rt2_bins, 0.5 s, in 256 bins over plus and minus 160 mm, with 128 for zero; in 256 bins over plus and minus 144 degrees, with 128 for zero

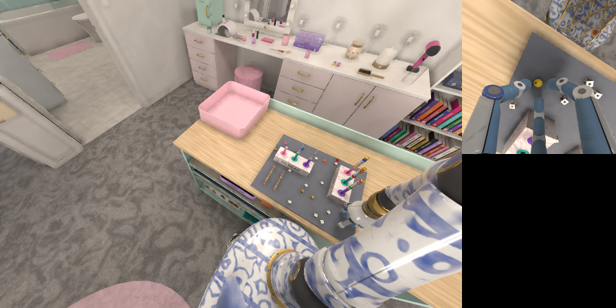R 362 -134 46, 1 -7 -100, 3 100 -7, 30, tips 0 -23 147, 20 12 147, -20 11 147. Base. Camera -1 190 715, 47 31 -83, 55 -83 0

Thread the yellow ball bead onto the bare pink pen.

0 128 128 129 131 128 128 201 128 128 128 128 128 128 128 128 128 128 128 128
